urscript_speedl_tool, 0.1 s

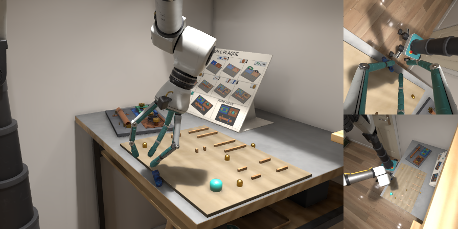R -63 340 752, -40 91 5, -60 -31 74, 40, tips 0 -27 200, 23 13 200, -23 14 199. Base. Camera 406, 0 29 96, 100 1 0

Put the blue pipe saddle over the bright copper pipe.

speedl(in_tool([-0.003, -0.020, 0.017, 0.00, 0.00, 0.00]), a=5)
rq_move(196)
set_thumb([0.000, 0.000, 0.000])
set_index([0.000, 0.000, 0.000])
set_middle([0.000, 0.000, 0.000])
set_base([0.000, 0.000, 0.00])
